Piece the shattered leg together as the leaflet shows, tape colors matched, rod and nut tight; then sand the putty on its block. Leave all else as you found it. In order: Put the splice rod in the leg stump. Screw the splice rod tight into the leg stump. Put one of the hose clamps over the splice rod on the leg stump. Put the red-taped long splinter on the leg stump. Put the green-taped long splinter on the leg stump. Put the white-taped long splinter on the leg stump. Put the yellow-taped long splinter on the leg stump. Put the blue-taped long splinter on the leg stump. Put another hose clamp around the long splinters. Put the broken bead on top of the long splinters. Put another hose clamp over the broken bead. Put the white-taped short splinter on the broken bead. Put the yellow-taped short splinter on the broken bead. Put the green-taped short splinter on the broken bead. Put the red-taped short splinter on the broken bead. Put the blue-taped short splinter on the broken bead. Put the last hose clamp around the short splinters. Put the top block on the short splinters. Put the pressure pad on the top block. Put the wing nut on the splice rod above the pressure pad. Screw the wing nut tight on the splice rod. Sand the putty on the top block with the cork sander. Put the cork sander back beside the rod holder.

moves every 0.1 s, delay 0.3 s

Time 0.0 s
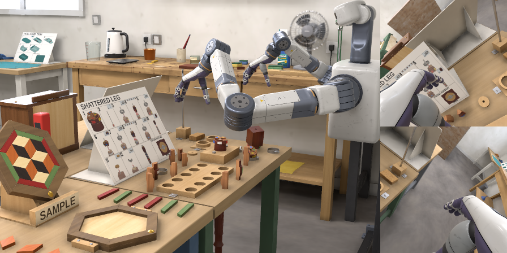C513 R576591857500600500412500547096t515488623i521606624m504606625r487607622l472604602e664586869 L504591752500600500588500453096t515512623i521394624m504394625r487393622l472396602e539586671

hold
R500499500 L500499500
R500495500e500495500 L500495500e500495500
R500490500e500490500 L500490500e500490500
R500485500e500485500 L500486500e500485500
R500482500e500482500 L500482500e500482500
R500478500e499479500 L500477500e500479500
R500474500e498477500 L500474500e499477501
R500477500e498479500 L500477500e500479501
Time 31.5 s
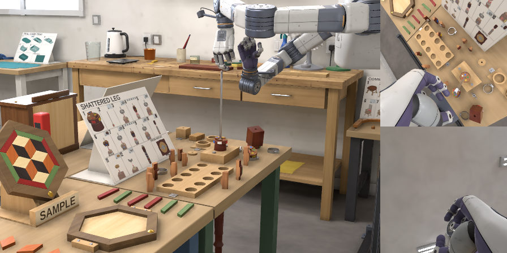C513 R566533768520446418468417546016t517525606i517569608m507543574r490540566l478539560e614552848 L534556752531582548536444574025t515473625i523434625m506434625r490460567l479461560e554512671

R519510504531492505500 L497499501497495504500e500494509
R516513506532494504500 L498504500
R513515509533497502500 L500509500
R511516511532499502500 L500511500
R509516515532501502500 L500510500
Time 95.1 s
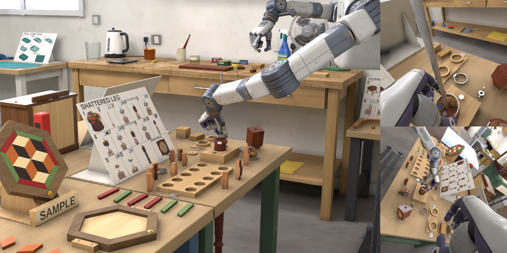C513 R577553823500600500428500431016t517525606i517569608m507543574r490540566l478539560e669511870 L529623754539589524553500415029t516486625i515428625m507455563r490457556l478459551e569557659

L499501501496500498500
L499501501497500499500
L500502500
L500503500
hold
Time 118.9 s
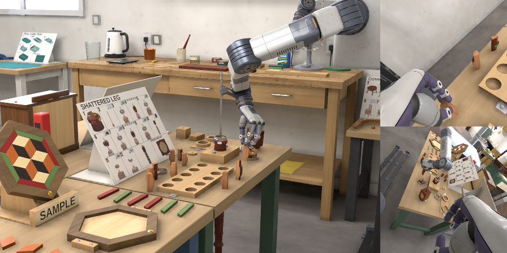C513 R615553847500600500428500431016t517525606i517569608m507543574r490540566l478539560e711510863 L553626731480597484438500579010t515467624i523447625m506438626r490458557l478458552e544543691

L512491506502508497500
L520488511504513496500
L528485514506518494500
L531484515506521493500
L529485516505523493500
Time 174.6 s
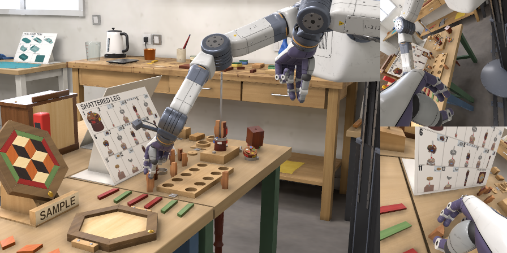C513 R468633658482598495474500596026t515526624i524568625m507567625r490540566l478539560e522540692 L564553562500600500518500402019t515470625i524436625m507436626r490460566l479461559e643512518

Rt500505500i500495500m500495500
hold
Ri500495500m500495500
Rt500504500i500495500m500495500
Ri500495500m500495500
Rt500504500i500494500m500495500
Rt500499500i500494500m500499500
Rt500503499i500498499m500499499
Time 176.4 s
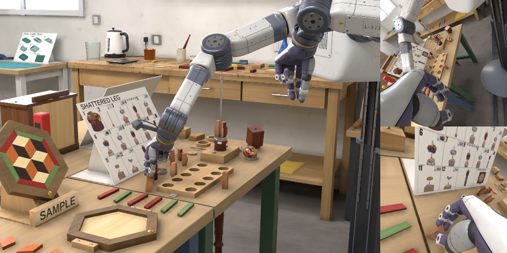C513 R468633658482598495474500596009t515534624i524558625m506558625r490540561l479540555e522540692 L564553562500600500518500402019t515470625i524436625m507436626r490460566l479461559e643512518

R500490500m500496498
R500492500500501500500r500501499
Rt501507499r500501499l500500499
hold
R500500500t501507498
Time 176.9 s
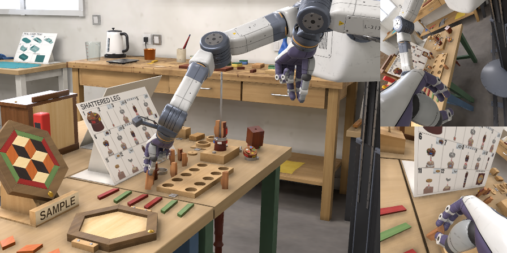C513 R468630658482598495474500596009t515534624i524558625m507558625r490541558l479541553e521538693 L564553562500600500518500402019t515470625i524436625m507436626r490460566l479461559e643512518

Ri499496499r500501499
hold
R501496501500502500500l500501499
R501490501500507500500
R505485506499513500500
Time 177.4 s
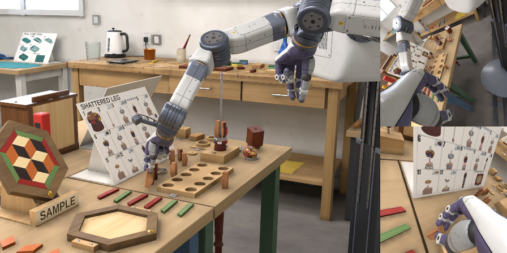C513 R468629658482598495474500597009t516534624i524558625m507558625r490542557l478541552e521537694 L564553562500600500518500402019t515470625i524436625m507436626r490460566l479461559e643512518

R511484515498519500500
R517485524498524500500
R520486529497526500500
R522488532497526500500
R522489532498525500500
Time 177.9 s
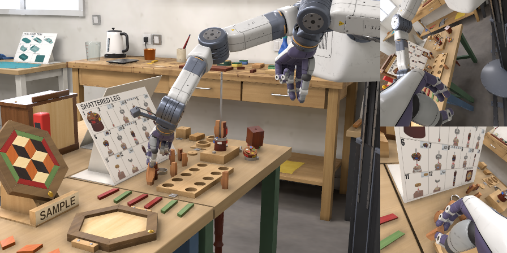C513 R471624661481598497491501600008t516534624i524558626m507558625r490543556l478542551e519534697 L564553562500600500518500402019t515470625i524436625m507436626r490460566l479461559e643512518

R522489532498526500500
R522489532498526500500
R522489532498526501500
R523489532498526501500
R523489532498526501500
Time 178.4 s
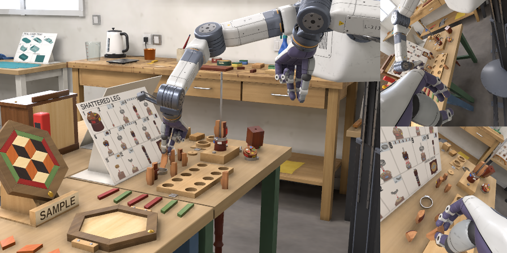C513 R481617677480598502536506593008t516534624i524558626m507558625r490543556l478542551e517531714 L564553562500600500518500402019t515470625i524436625m507436626r490460566l479461559e643512518

R523489532498526501500
R522489532498526501500
R522489532499526501500
R522489532499526502500
R522490531499526502500
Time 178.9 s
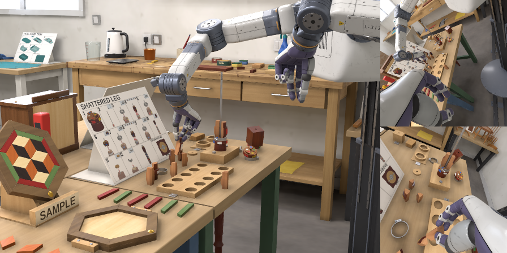C513 R493612694479597508574511566008t516534624i524557626m507558625r490543556l478542551e520528735 L564553562500600500518500402019t515470625i524436625m507436626r490460566l479461559e643512518

R522490531499526502500
R522490531500526502500
R524492531500526502500e526489538
R525495530500526502500
R526498529500526502500
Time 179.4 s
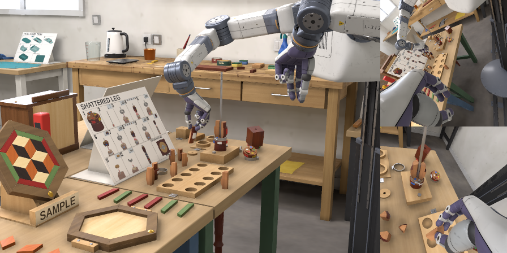C513 R505606710481597515596515525008t516534624i524557626m507558625r490543556l478542551e529526756 L564553562500600500518500402019t515470625i524436625m507436626r490460566l479461559e643512518

R527502528500525502500
R527504526500525502500
R527506525500524501500
R525506522501522501500
R521506519501519501500
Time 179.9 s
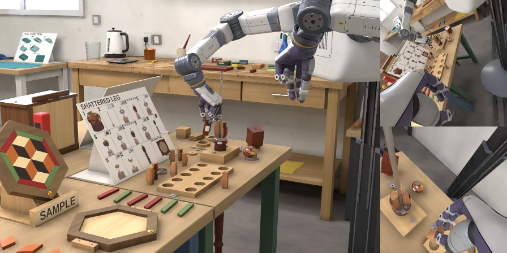C513 R518604726485596523596519480008t516534624i524557626m507558625r490543556l478542551e545522775 L564553562500600500518500402019t515470625i524436625m507436626r490460566l479461559e643513518

R515506516501514501500
R509506515500509501500
R505506514500505501500
R501507515
R500507513
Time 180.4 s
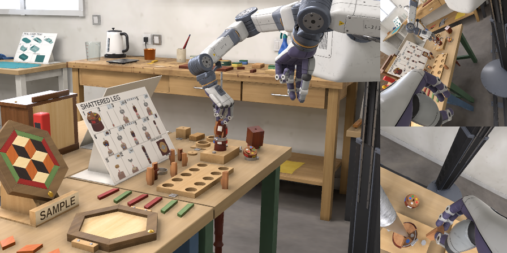C513 R530607737493596529582522447008t516534624i524557626m507558625r490543556l478542551e560519785 L564553562500600500518500402019t515470625i524436625m507436626r490460566l479461559e643513518

R499505510
R499503506
hold
R500501501
hold
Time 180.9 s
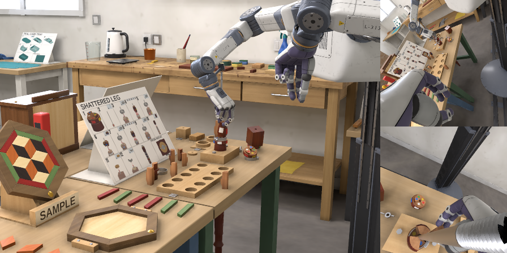C513 R531610744493595529579523443008t516534624i524557626m507558625r490543556l478542551e564518788 L564553562500600500518500402019t515470625i524436625m507436626r490460566l479461559e643513518

hold
R498500501500499498500
R497500503500498496500
R497500503500498497500
R498500502500499498500
R500500502500499499500
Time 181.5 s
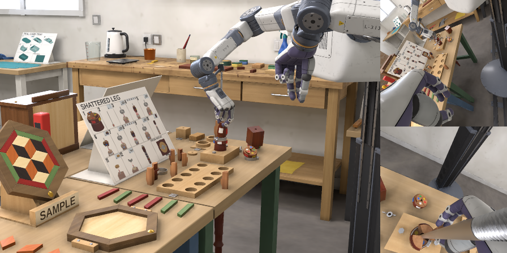C513 R531611745494596529580522444008t516534624i524557626m507558625r490543556l478542551e564519787 L564553562500600500518500402019t515470625i524436625m507436626r490460566l479461559e643513518

R501500502
R501501502
hold
R500502501
R500502500
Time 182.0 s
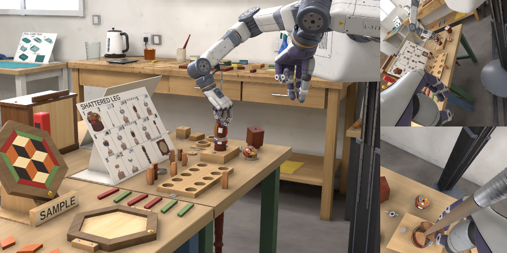C513 R530611746497596529582519446008t516534624i524557626m507558625r490543556l478542551e562519787 L564553562500600500518500402019t515470625i524436625m507436626r490460566l479461559e643513518

R500503500
R500503500
R500503500
R500502500
R500502500
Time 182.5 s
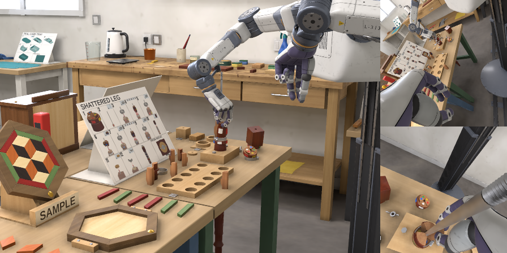C513 R530612747497596529582519446008t516534624i524557626m507558625r490543556l478542551e562519787 L564553562500600500518500402019t515470625i524436625m507436626r490460566l479461559e643513518

R500502500
hold
R501501500
hold
R500502500
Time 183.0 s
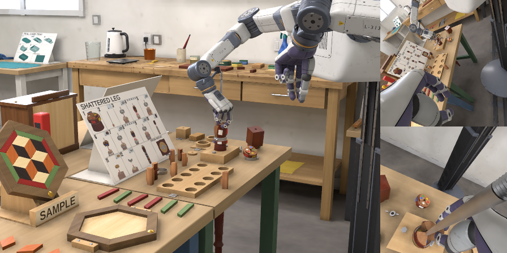C513 R530613747497596529582519446008t516534624i524557626m507558625r490543556l478542551e562520786 L564553562500600500518500402019t515470625i524436625m507436626r490460566l479461559e643513518

hold
hold
hold
Rt499496500i500502500m500502500r500500499
hold
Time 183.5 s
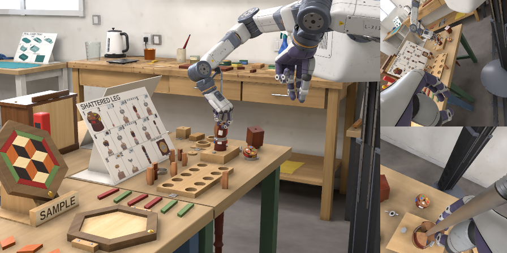C513 R531613747497596529582519446008t516535624i524558626m507558625r490543556l478542551e562520786 L564553562500600500518500402019t515470625i524436625m507436626r490460566l479461559e643513518

hold
Rt500497500i499502500m501501500
Rt500499500
Ri500502500m500499500
Rt500501500i501502500
Ri499502500
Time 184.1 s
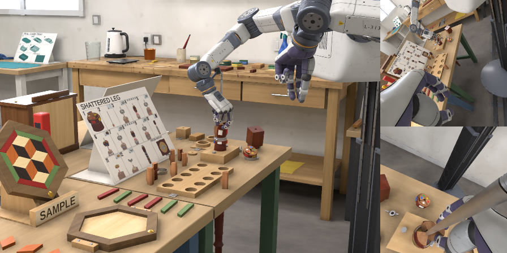C513 R530614747497596529582519446015t515530624i523560626m507560625r490543556l478542551e562520786 L564553562500600500518500402019t515470625i524436625m507436626r490460566l479461559e643513518

Rt499500500i499502500m499500500
Rt499499500i499502500
Ri499502500
Ri499502500
Ri499502500
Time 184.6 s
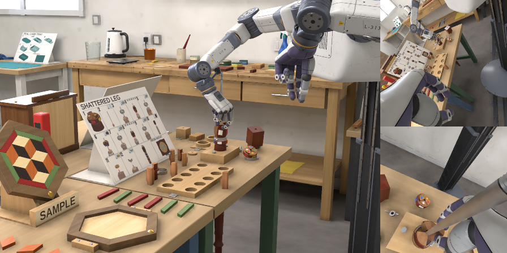C513 R530614747497596529582519446016t514530624i523563625m506559625r490543556l478542551e562520786 L564553562500600500518500402019t515470625i524436625m507436626r490460566l479461559e643513518

Ri499503499m499500500
Ri499504499
Ri499505500m499500500
Ri500506501m499500501
Ri500507501
Rm499500500
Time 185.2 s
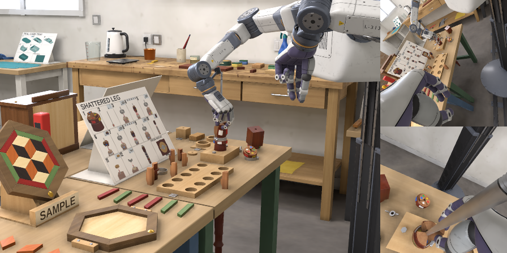C513 R530614747497596529582519446019t514529624i521568625m505559625r490543556l478542551e562520786 L564553562500600500518500402019t515470625i524436625m507436626r490460566l479461559e643513518

Ri500504500
hold
hold
R500500501498500499500
R499500503496501498500
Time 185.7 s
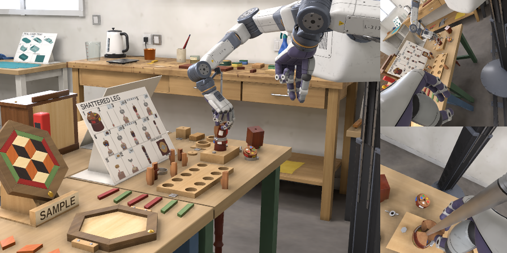C513 R530614747497596529582519446024t514529624i521577626m504559625r490543556l478542551e562520786 L564553562500600500518500402019t515470625i524436625m507436626r490460566l479461559e643513518

R498500504495501498500
R498500503495501498500
R498500503495501498500
R498500504495501498500
R498500504495501498500
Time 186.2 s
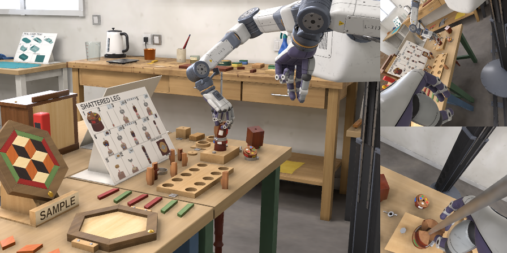C513 R530614748499597524582514444024t514529624i521577626m504559625r490543556l478542551e562520787 L564553562500600500518500402019t515470625i524436625m507436626r490460566l479461559e643513518

R499500503495500498500
R499500503495500498500
R498500504495501498500
R498500503495501498500
R499501503496500498500m500501500
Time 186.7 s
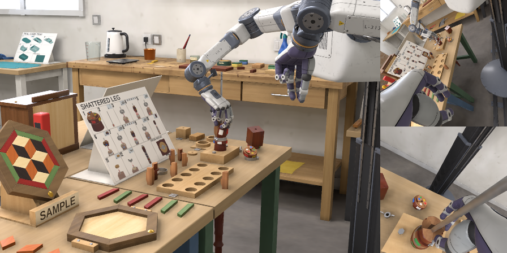C513 R530614749503599514582506442024t514529624i521577626m504559625r490543556l478542551e563520787 L564553562500600500518500402019t515470625i524436625m507436626r490460566l479461559e643513518

hold
Rm501501501
hold
Rm501500501
Rm500499501
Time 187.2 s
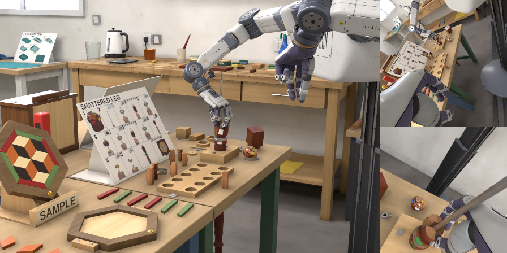C513 R529614750506599508581500442025t514529624i521577626m504560625r490543556l478542551e563520787 L564553562500600500518500402019t515470625i524436625m507436626r490460566l479461559e643513518

Rt500496501m501502501
Rm500503500
Rm500504500
Rt500499500m499504500
Ri501500500m499502500
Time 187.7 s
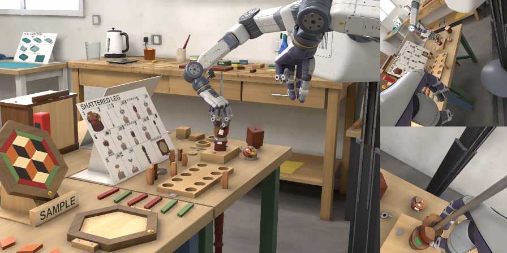C513 R529613750506599508581500442027t514527624i521577626m505561626r490543556l478542551e563520787 L564553562500600500518500402019t515470625i524436625m507436626r490460566l479461559e643513518

Ri501500499
R500500500m500497500
Rm500495500
Ri499500501m501496500
Rm501496500
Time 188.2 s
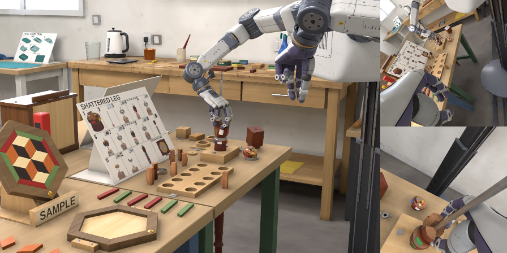C513 R529614750506599508581500442030t514526625i522578625m504564626r490543556l478542551e563521787 L564553562500600500518500402019t515470625i524436625m507436626r490460566l479461559e643513518

Rm501498500
Rm501500500
Rm501503500
R500501501m500504500
R500497500m499504500
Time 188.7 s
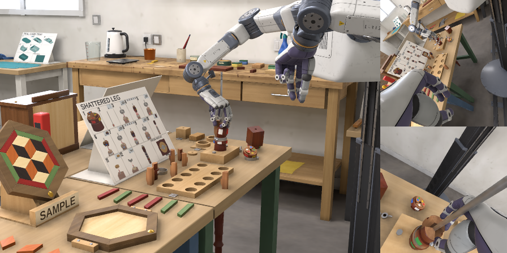C513 R529613750506599508581500442028t514526625i521578626m505559626r490543556l478542551e563520787 L564553562500600500518500402019t515470625i524436625m507436626r490460566l479461559e643513518

R500492499m498504501
R500489499m498501500
R500489499m499499500
R500491498
R499492498m501499500
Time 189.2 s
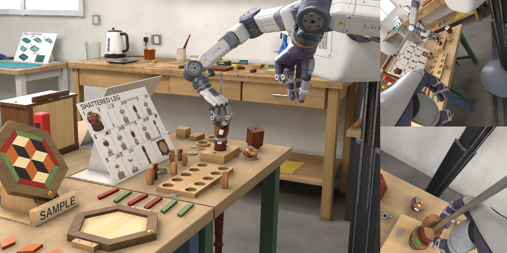C513 R529612750506599508581500442031t514526625i521578626m504565626r490543556l478542551e563520787 L564553562500600500518500402019t515470625i524436625m507436626r490460566l479461559e643513518

hold
hold
hold
hold
hold
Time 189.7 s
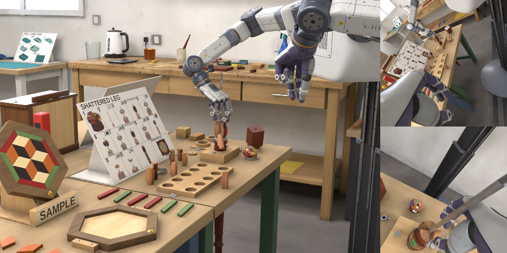C513 R529608749506599508581500442030t514526625i521578626m504563626r490543556l478542551e564519788 L564553562500600500518500402019t515470625i524436625m507436626r490460566l479461559e643513518

hold
hold
hold
hold
hold
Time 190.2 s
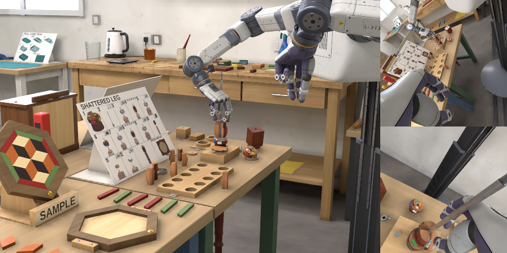C513 R529608749506599508581500442030t514526625i521578626m504563626r490543556l478542551e564519788 L564553562500600500518500402019t515470625i524436625m507436626r490460566l479461559e643513518

R499496494500503500500
R497490486500507500500
R496482477499511501500
R496475470499514501500
R496469464499517501500
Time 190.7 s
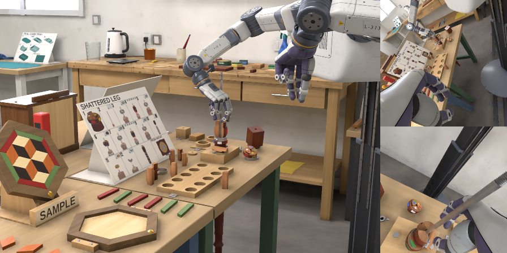C513 R529607747506599508580500439030t514526625i521578626m504563626r490543556l478542551e564519788 L564553562500600500518500402019t515470625i524436625m507436626r490460566l479461559e643513518

R495465460499519501500
R495463459498520502500
R495463459498521502500
R495463459498521502500
R495463458499520502500
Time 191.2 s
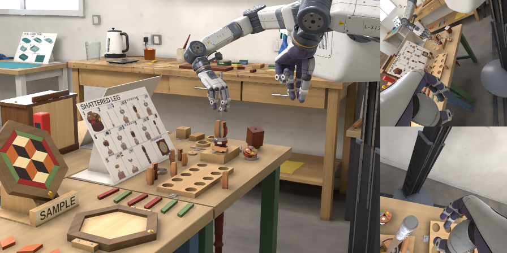C513 R526592730506600505559501420030t514526625i521578626m504563626r490543556l478542551e566516789 L564553562500600500518500402019t515470625i524436625m507436626r490460566l479461559e643513518

R495463458499520502500
R495463458499520502500e492493498
R495465460499520502500e490492497
R496468464499518501500
R497472468499515501500
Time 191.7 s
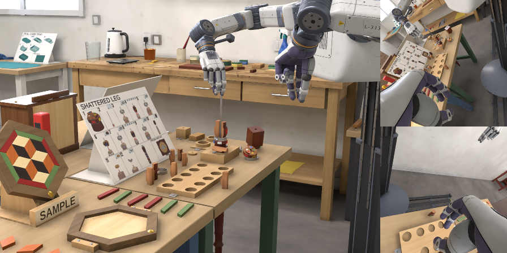C513 R523573708503600502526501404030t514526625i521578626m504563626r490543556l478542551e567514789 L564553562500600500518500402019t515470625i524436625m507436626r490460566l479461559e643513518

R497475473499514501500
R497480477499512501500
R498484482500509501500
R498488486500506501500
R499491490500505501500
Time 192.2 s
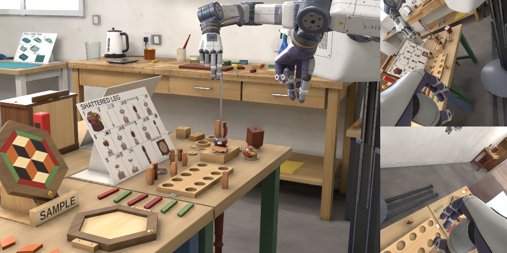C513 R521557691501600500498500400030t514526625i521578626m504563626r490543556l478542551e560511786 L564553562500600500518500402019t515470625i524436625m507436626r490460566l479461559e643512518

hold
hold
R500500500
hold
hold
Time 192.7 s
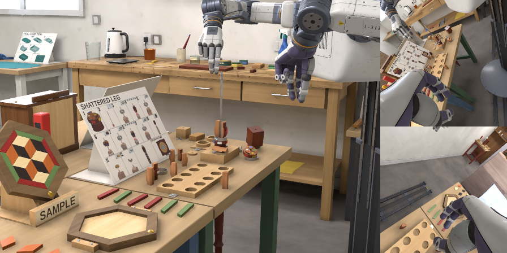C513 R521553686500600500489500401030t514526625i521578626m504563626r490543556l478542551e556509784 L564553562500600500518500402019t515470625i524436625m507436626r490460566l479461559e643512518

B499499500
B496495500
B491489500
B486483500
B482478500
B478473500
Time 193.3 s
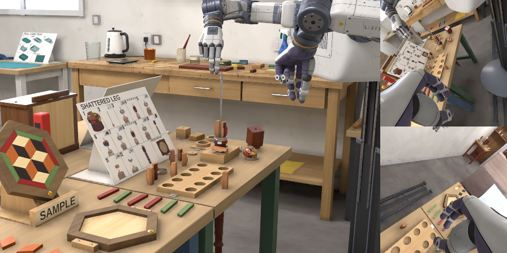C513 R521553687500600501489501401030t514526625i521578626m504563626r490543556l478542551e556509785 L565553563500600500518500402019t515470625i524436625m507436626r490460566l479461559e643512519

B474468500
B469464500
B466460500
B465456500
B461453501
